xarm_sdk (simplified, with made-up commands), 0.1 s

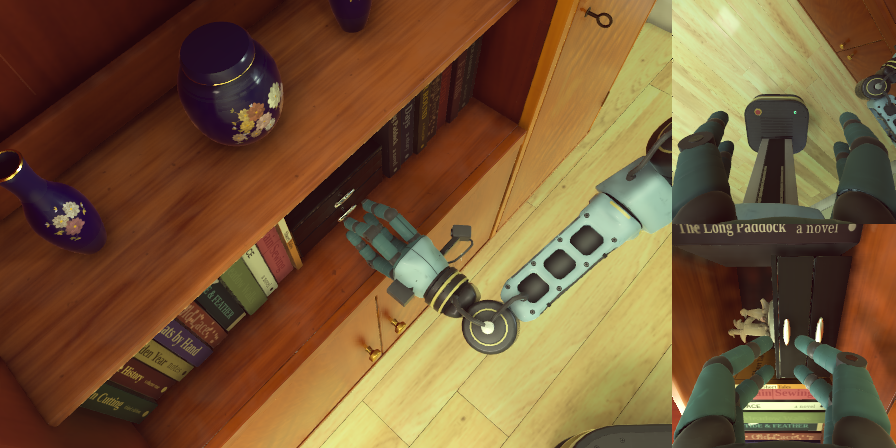R 515 -453 601, 71 -70 1, 0 0 -100, 22, tips 19 -19 131, 19 19 131, -19 19 131, -19 -19 131. L 345 -48 826, 0 0 -100, 0 -100 0, 112, tips 19 66 131, 19 -66 131, -19 -66 131, -19 66 131. Camera 486 -103 1278, 9 -46 -88, -99 1 -10
right.set_servo_cartesian([514.9, -452.6, 600.5, -89.6, 0.0, -134.7])
right.set_gripper_position(168)
right.move_thumb(18.6, -19.2, 131.1)
right.move_index(18.6, 19.1, 131.1)
right.move_middle(-18.6, 19.1, 131.1)
right.move_ring(-18.6, -19.1, 131.1)
left.set_servo_cartesian([345.0, -47.9, 826.3, -179.8, 0.1, 0.1])
left.set_gripper_position(850)
left.move_thumb(18.6, 66.1, 131.0)
left.move_index(18.6, -66.1, 131.1)
left.move_middle(-18.6, -66.1, 131.1)
left.move_ring(-18.6, 66.1, 131.0)

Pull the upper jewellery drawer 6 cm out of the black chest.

right.set_servo_cartesian([539.5, -473.0, 599.2, -90.3, 0.2, -134.6])
right.set_gripper_position(167)
right.move_thumb(18.6, -18.6, 131.2)
right.move_index(18.6, 18.9, 131.4)
right.move_middle(-18.6, 18.9, 131.4)
right.move_ring(-18.6, -19.0, 131.4)
left.set_servo_cartesian([344.9, -47.9, 826.3, -179.9, 0.1, 0.1])
